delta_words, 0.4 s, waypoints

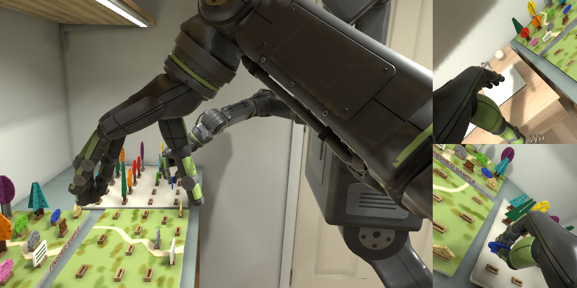R -130 340 916, -13 99 -1, -99 -13 -4, 0, tips 14 39 123, 24 50 126, 6 52 125, -10 41 57, -21 41 52. L -78 141 335, 0 100 0, 99 0 -13, 96, tips 15 12 123, 21 -106 124, 4 -106 125, -13 -107 122, -28 -104 102. Base. Camera 1282, 1 24 97, 100 -2 0

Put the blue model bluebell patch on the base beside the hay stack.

R left 4 down 3 near 94 cw 1t507537478i492479488m498482488r499501499l500501499 L right 0
